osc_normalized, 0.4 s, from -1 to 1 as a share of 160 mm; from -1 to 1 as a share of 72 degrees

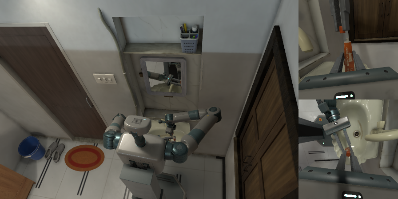R 392 -103 1029, 0 0 -100, 99 -13 0, 17. L 387 -120 928, 38 -93 0, -92 -37 6, 35. Base. Camera -476 -379 2827, 54 25 -80, 24 -96 -14

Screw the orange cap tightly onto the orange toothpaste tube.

[-0.011, -0.058, -0.027, 0.000, -0.003, 0.021, 0.81, 0.000, 0.000, 0.000, 0.000, 0.000, 0.000, 0.51, 0.000, 0.000, 0.000]
